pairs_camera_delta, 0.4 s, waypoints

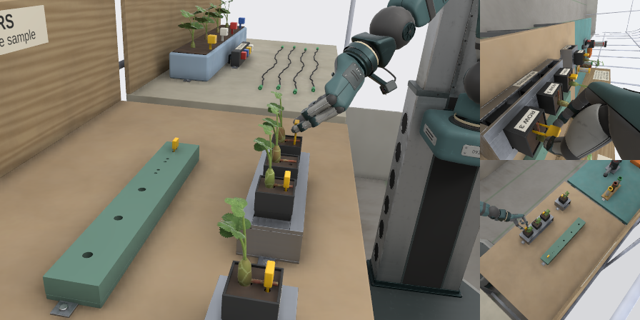R 105 -64 762, -73 53 44, -21 44 -88, 7, tips 16 31 124, 15 61 125, 7 45 62. Base. Camera 1199, 5 -91 -41

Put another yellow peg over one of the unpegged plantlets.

position x=+0 y=+1 z=+0 grip=+6 thumb thumb_x=+0 thumb_y=-5 thumb_z=+0 index index_x=+0 index_y=+5 index_z=+0 middle middle_x=+0 middle_y=-1 middle_z=+0 | base forward=+0 left=+0 turn_left=+0.0
